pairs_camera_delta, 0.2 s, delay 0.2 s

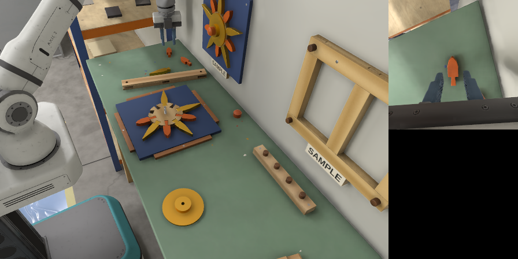R -109 -374 1213, 0 72 70, 99 -11 11, 35. Camera 639, 0 -71 -70

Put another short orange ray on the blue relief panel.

position x=+0 y=+8 z=+6 rotation rx=+0.1 ry=+0.7 rz=+0.7
